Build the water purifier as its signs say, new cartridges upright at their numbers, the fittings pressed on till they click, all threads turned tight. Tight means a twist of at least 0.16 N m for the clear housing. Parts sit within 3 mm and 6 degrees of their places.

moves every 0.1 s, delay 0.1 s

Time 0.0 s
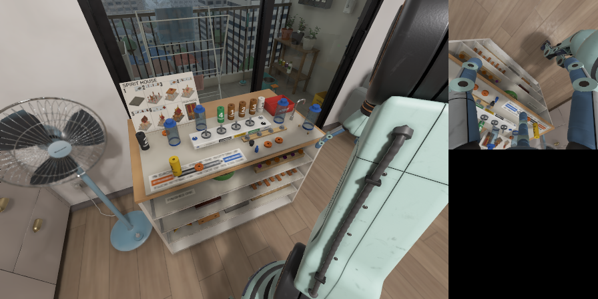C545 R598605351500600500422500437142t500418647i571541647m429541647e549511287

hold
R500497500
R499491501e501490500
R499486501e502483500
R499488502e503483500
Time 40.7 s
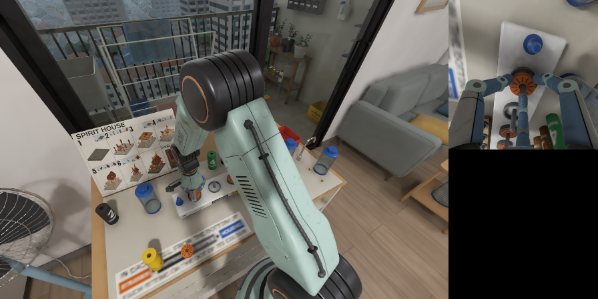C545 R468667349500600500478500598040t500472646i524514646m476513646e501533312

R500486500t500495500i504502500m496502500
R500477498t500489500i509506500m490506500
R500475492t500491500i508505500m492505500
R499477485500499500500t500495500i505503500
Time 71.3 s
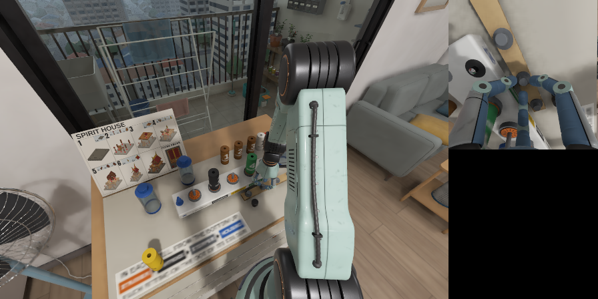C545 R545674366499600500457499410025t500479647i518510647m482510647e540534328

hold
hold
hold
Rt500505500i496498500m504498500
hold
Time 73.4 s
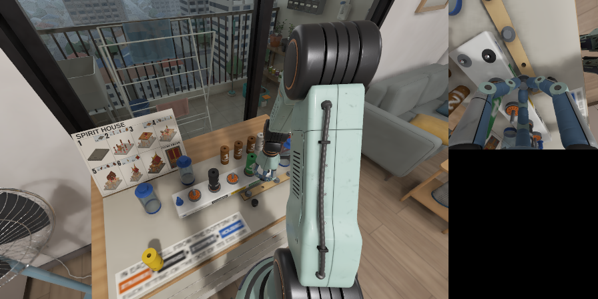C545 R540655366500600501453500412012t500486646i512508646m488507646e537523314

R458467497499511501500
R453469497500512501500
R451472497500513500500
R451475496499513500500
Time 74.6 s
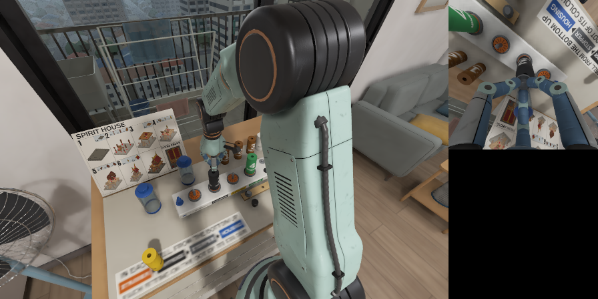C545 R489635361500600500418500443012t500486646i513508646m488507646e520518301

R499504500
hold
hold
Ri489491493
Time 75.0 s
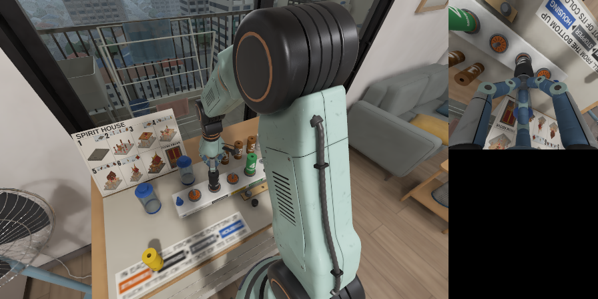C545 R489636361500600500418500443012t500486646i513508646m488507646e520518301

hold
R500502500
R501505499
R501508499
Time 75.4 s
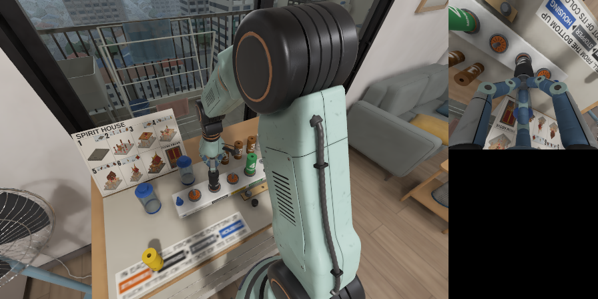C545 R489637361500600500418500443012t500486646i513507646m488507646e520518302

R500508499
R500508499
R500507500
R500505500
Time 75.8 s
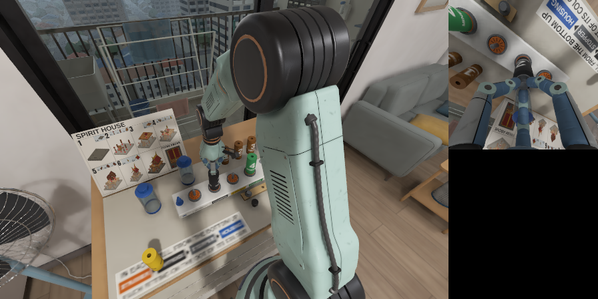C545 R489640360500600500418500443012t500486646i513507646m488507646e519519303

hold
R500500500
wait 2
R500504500
R500509500
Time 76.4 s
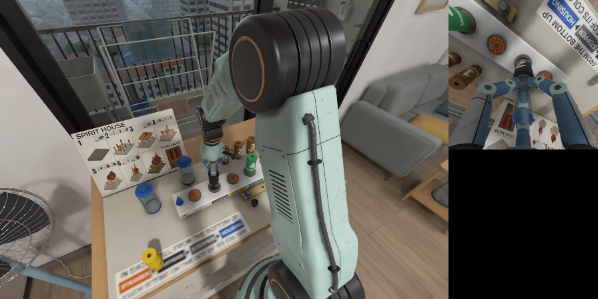C545 R489641361499600500418500443012t500486646i513507646m488507646e519520304

R500511500
R500514500
R500514500i487493494m512492494
R500513500
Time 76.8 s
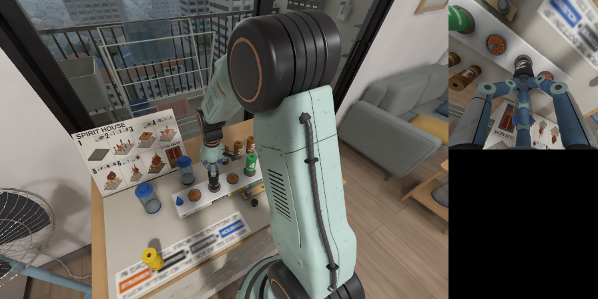C545 R489643361499600501418500443012t500487645i513508645m488508645e518520305

R500509500
R500505500
R500502500
R500501500
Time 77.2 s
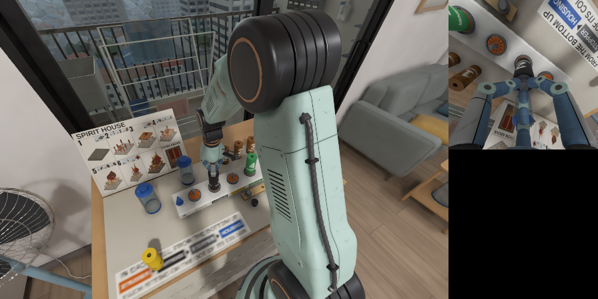C545 R489642361500600500418500443012t500487645i513508645m488507646e518520304

hold
hold
R500500500
hold
hold
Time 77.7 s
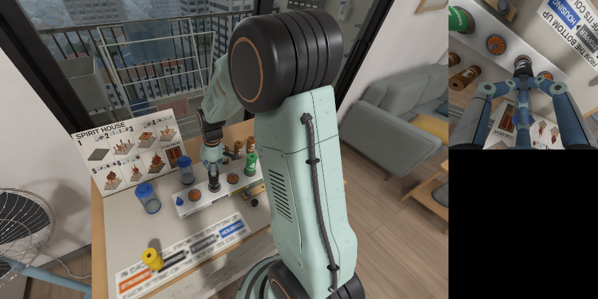C545 R489642360500600500418500443012t500486646i513508646m488507646e519520304

hold
R500500500
hold
Rm513493492
hold
Rt500507497i491494495m510495495
R500501500t500502499i497498499m503499499
R500502500t500499500i501501500m499501500
Rt500497500i503502500m497502500
R500502500t500495500i505503500m495503500
Rt500482500i515509500m484509500
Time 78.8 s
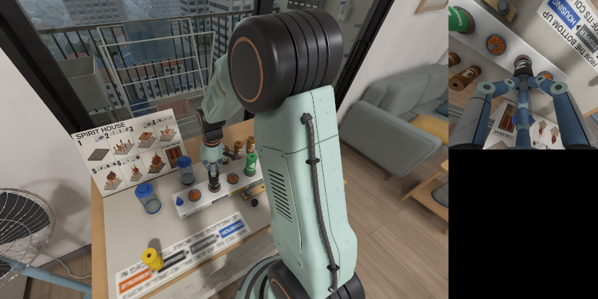C545 R489642360500600500418500443017t500484646i514509646m486508646e518520304

Rt500485500i518510500m483510500
Rt500490500i513507500m490506500
Ri503502500m497502500
Ri498499500
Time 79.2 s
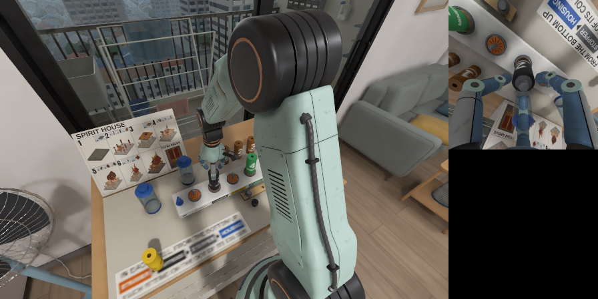C545 R489642360500600500418500443050t500469646i530517646m471516646e518520304

hold
hold
hold
R500498500
R500495500
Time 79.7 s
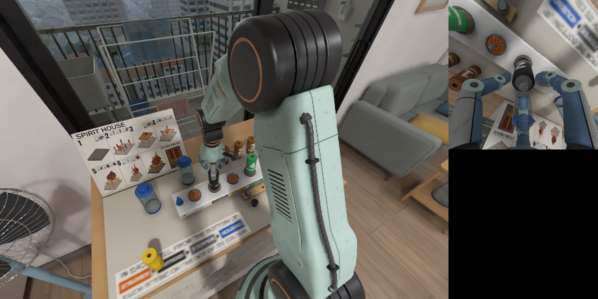C545 R489642360500600500418500443049t500468646i528516646m472516646e518520304

R500489500
R502484499500502500500
R507482497500507500500
R514484495500515500500
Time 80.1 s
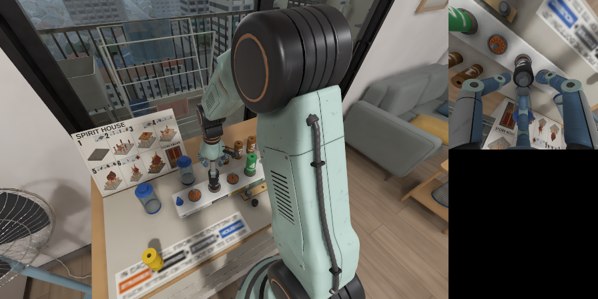C545 R490637360499600500416500445048t500468646i528516646m472516646e521517300

R522492491500525500500
R529500489500533500500
R535509487499539500500
R538516486499543500500
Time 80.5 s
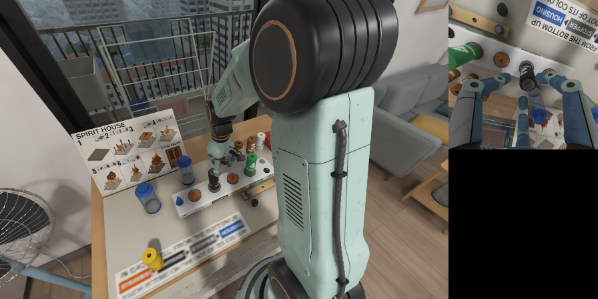C545 R501634357499600501401499483048t500468646i528516646m472516646e526514295

R539523485499544499500
R539528485500543499500
R539531485500544499500
R537531486500542500500
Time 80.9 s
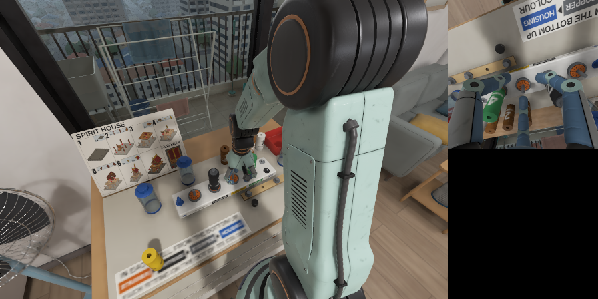C545 R518645350500600500412500548048t500468646i528516646m472516646e530515298

R533532488500537500500
R527532490500530499500
R518529493500520499500
R511526495500512499500
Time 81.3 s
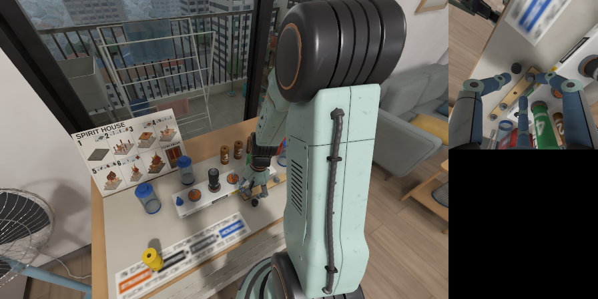C545 R531659346500600500447500585048t500468646i528516646m472516646e533520308

R505521498500506500500
R501515499
R500508500
hold
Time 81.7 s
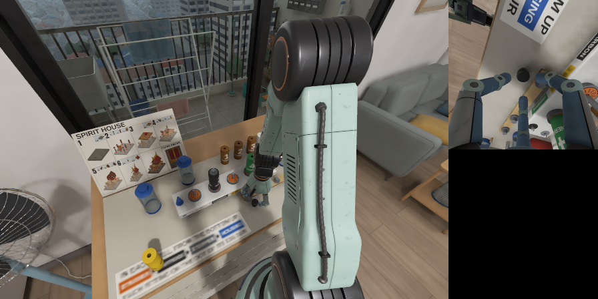C545 R533668345500600500455500589048t500468646i528516646m472516646e533524315

hold
R500501500
R500509500
R501518500
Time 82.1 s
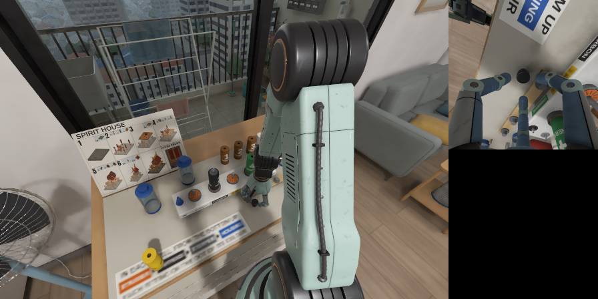C545 R533669345500600500454500589048t500468646i528516646m472516646e532525317

R501519500500500499500
R501516500
R500509500
hold
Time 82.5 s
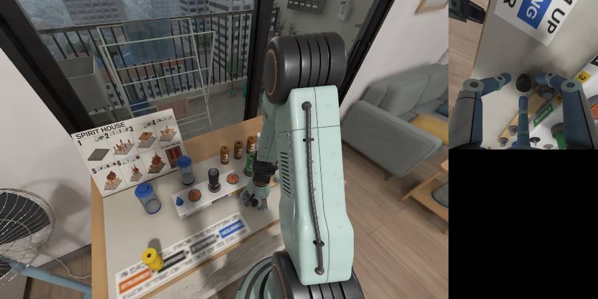C545 R534676345500600500454500589048t500468646i528516646m472516646e532530322

hold
Rt500505500i496497500m504497500
Rt500511500i491494500m510494500
Rt500511500i491494500
Rt500512500i490495500m510494500
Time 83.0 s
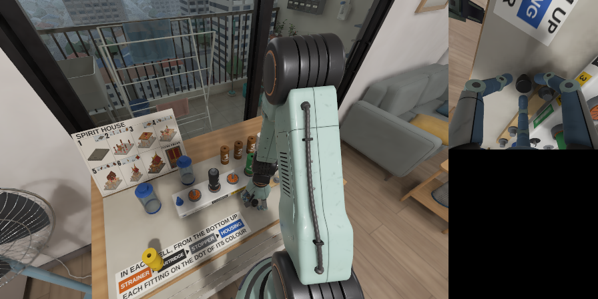C545 R533676345500600500454500589035t500475646i523513646m477513646e532530322

Rt500502500i495498500m505497500
Rt500503498i495497498m505497498
Rt500508496i490493494m510494494
Rt500513494i485491491m515492491
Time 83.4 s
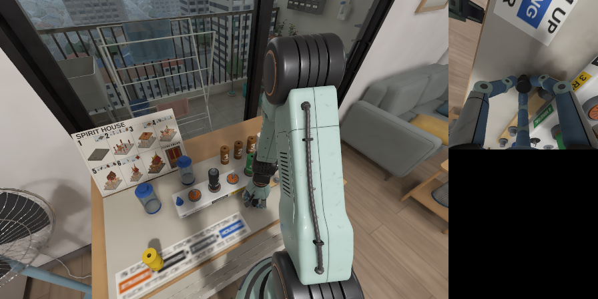C545 R533676345500600500454500589024t500480646i518510646m482510647e532530322

Ri486492492m514493492
Rt500509496i489494494m511495495
R500498500
R500488499i489493494m510495495
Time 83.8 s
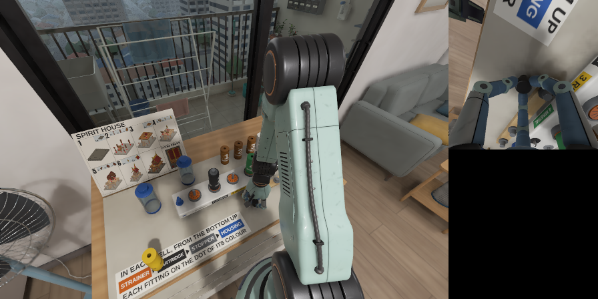C545 R533676345500600500454500589023t500481646i518510646m483509646e532529322

R501477500500499500500
R503472507500496500500
R507473515500492500500
R512478525500486500500
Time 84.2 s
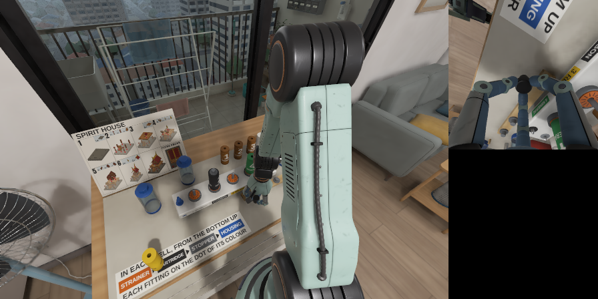C545 R534666347500600500450500587023t500481646i518510646m483509646e534522313

R516483534500481500500
R518489541500478500500
R520493544500476500500t500510495i487492493m512494494
R521497545500475500500t500512494i486491492m514493492
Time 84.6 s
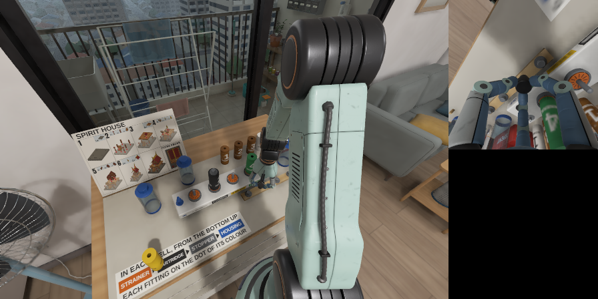C545 R540660360500600500431500572023t500481646i518510646m483509646e537523315

R520499543500476500500t500513494i484489491m516492492
R517501538501479499500
R514502532501482499500
R510502522501487500500
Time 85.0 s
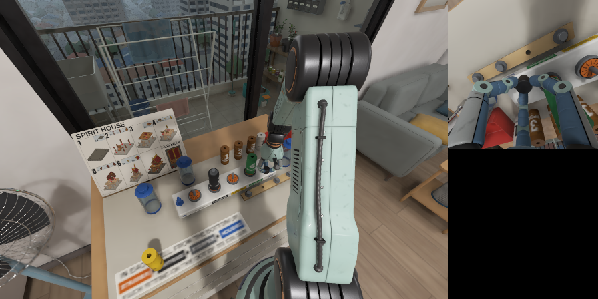C545 R549659380500600500408500540022t500482646i518510646m484510645e542531325

R507502513500493500500
R503502506500497500500
R500502502
hold
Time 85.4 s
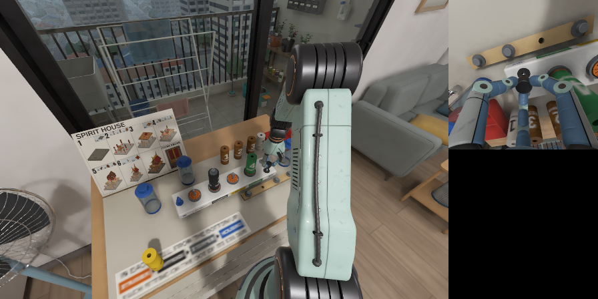C545 R551660386500600500405500530022t500482646i518509646m484510645e543534328

hold
R500500500
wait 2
R500504501
R500508501
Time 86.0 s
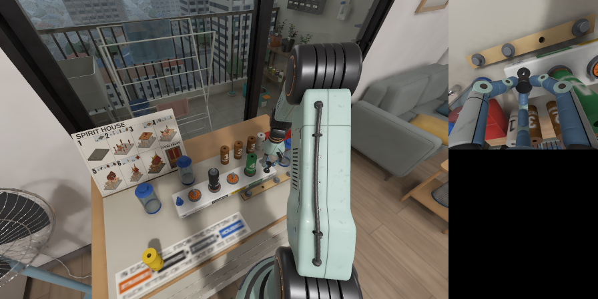C545 R551660386500600500405500531022t500482646i518509646m484510645e543534328

R500510501
R500509500
R500507500
R500506500
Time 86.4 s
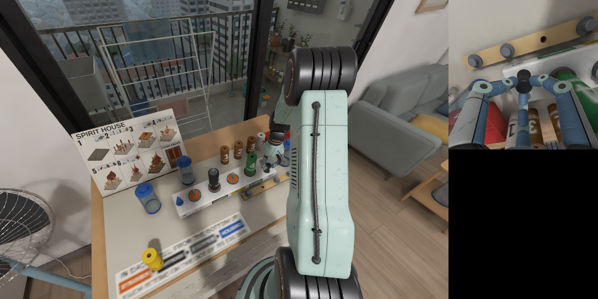C545 R551664386500600500405500531022t500482646i518509646m484510645e543536330

hold
Ri483490490m515491492
hold
hold
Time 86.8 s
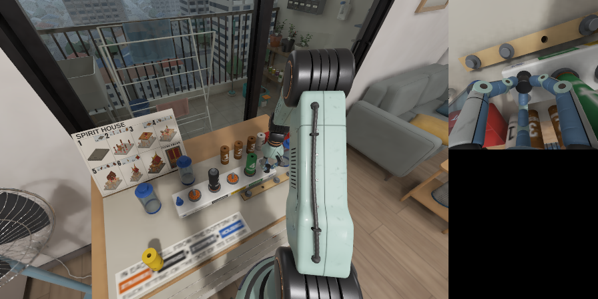C545 R551665386500600500405500531022t500482646i518510645m484509645e543537331

R500506500t500521488i474484482m525486483
R500512500t500523486i471483479m528484480
R500513500t500524486i471482478
R500514499t500525485i469481476m530483478
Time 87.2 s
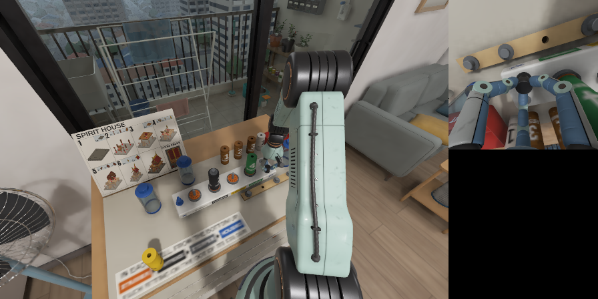C545 R551667387500600500405500531021t500483645i517510645m484509645e544538332

R500514500t500528483i465480473m534481473
Rt500530480i462478468m537479468
R500509499t500532478i461478466m538478466
R500505499
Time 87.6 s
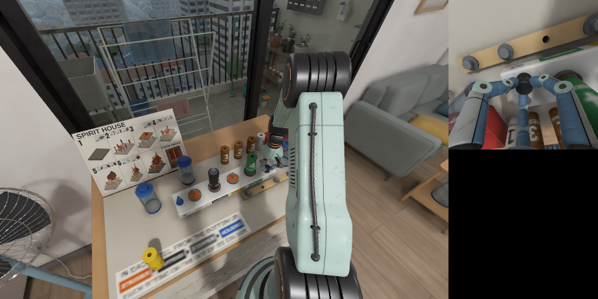C545 R551668387500600501405500531021t500483644i517510644m484509644e544538333

R500503500
R500501500
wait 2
R500499500
R500498500
R500498500t500530481i463478469m536479469
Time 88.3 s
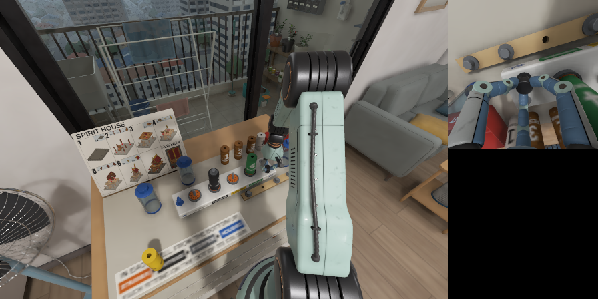C545 R551667386500600500405500530021t500483644i517510645m484509644e543538331

Rt500530480i463478468m537479468
Rt500531478i461477465m538478465
hold
Rt500525485i468482476m531482476
Rt500509496i488493494m512493494
Rt500499500i501500500m499500500
Rt500497500i502501500m498501500
Rt500496500i504502500m496502500
R500498499t500492500i506503500m494504500
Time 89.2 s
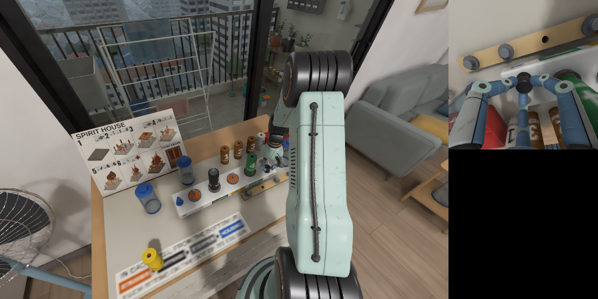C545 R551667386500600500405500531027t500480645i520511645m482511645e543538331

R500496499t500492501i506503501m494504501
R500487500i503502501
R500476500t500498501
R500470500t500499501
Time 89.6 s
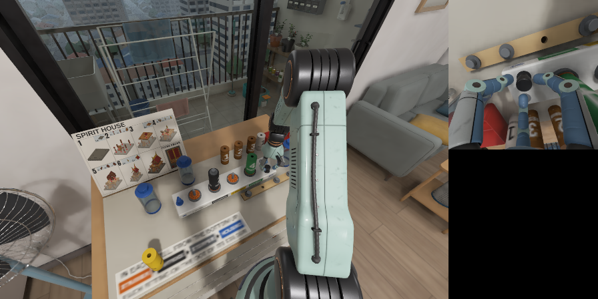C545 R551663386500600500405500531041t500472646i525514646m476514646e543534328

R500468499500501500500
R501469499500508500500
R502472498500517500500
R504478497499529500500
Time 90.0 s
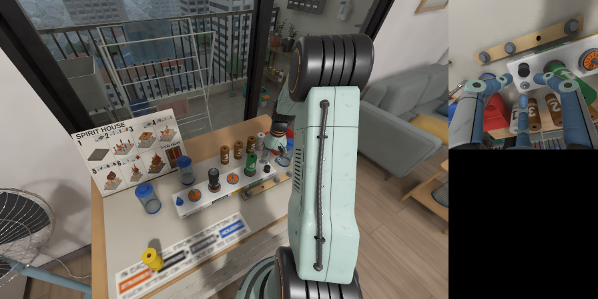C545 R552649386500600501408500539041t500471647i525514646m476514646e543527321

R506485495499539500500
R507494494500547500500
R507501494500551500500
R506506494500553501500
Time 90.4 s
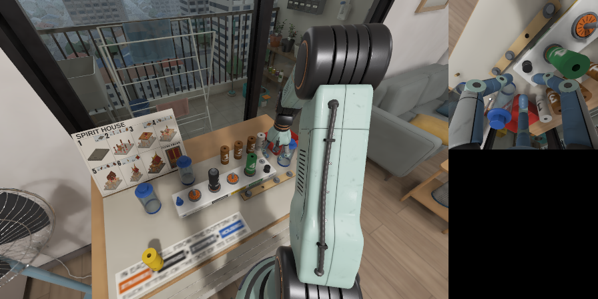C545 R554644384500600500448500585041t500471647i525514646m476515646e543525318

R506511493500553501500
R507515493500553500500
R508517493500554500500
R507518493500554500500
